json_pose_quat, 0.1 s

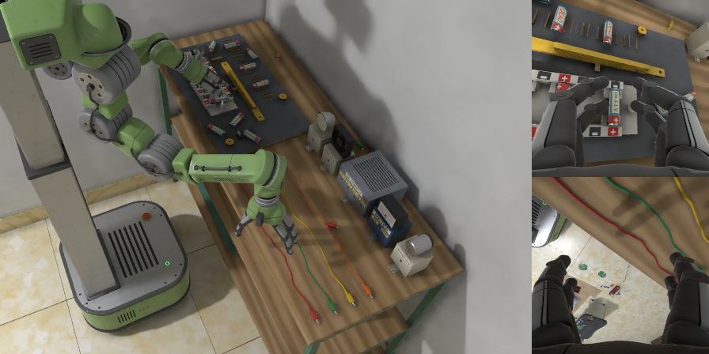R 331 -540 92, 0 -11 -99, 63 -77 9, 126, tips 18 -74 147, 18 74 147, -18 74 147, -18 -74 147. L 466 53 86, 70 -19 -69, 1 -96 27, 30, tips 18 23 147, 18 -23 147, -18 -23 146, -18 23 146. Base. Camera -49 -1109 1206, 33 52 -78, 88 -47 6
{"right": {"position": [0.331, -0.540, 0.092], "rotation": [0.054, 0.940, 0.336, -0.017], "gripper": 0.126, "thumb": [0.018, -0.074, 0.147], "index": [0.018, 0.074, 0.147], "middle": [-0.018, 0.074, 0.147], "ring": [-0.018, -0.074, 0.147]}, "left": {"position": [0.466, 0.053, 0.086], "rotation": [0.125, 0.918, 0.057, 0.372], "gripper": 0.030, "thumb": [0.018, 0.023, 0.147], "index": [0.018, -0.023, 0.147], "middle": [-0.018, -0.023, 0.146], "ring": [-0.018, 0.023, 0.146]}, "base": [0.000, 0.000, 0.000]}

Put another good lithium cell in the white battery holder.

{"left": {"position": [0.481, 0.065, 0.094], "rotation": [0.117, 0.921, 0.055, 0.367], "gripper": 0.051, "thumb": [0.018, 0.036, 0.147], "index": [0.018, -0.036, 0.147], "middle": [-0.018, -0.036, 0.146], "ring": [-0.018, 0.036, 0.147]}}
